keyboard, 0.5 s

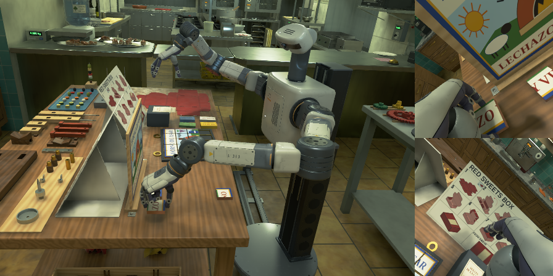R -168 389 1486, 0 100 0, -97 0 -23, 96, tips 15 -12 123, 21 106 124, 4 106 125, -13 107 122, -28 104 102. L -121 608 799, -1 100 -1, 100 1 8, 32, tips 16 -13 125, 15 -77 125, 7 -44 66, -10 -40 59, -21 -40 54. Base. Camera 667, 3 43 90, 100 -6 0

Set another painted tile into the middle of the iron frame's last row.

L> d33 r6 w113 q1 j1 x14 thumb 0 -3 -1 index 0 2 -1 middle 0 -1 -1 ring -1 -3 -2 little 0 -1 -2
